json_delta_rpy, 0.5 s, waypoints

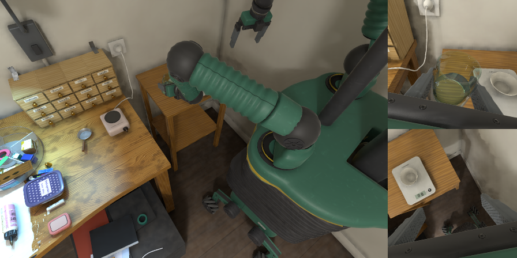R 480 -136 1044, 25 -11 -96, -39 -92 0, 110. L 656 169 857, 87 -13 -48, -23 -96 -16, 64. Base. Camera 6 598 1580, 42 -40 -82, -67 -74 2

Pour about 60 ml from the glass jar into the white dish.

{"right": {"position": {"x": -0.5, "y": 0.3, "z": 0.3}}, "left": {"position": {"x": 66.7, "y": -96.0, "z": -13.9}, "rotation": {"roll": 11.5, "pitch": -0.8, "yaw": -13.6}, "grip": 0.49}, "base": {"forward": -0.2, "left": 0.1, "turn_left": 0.0}}
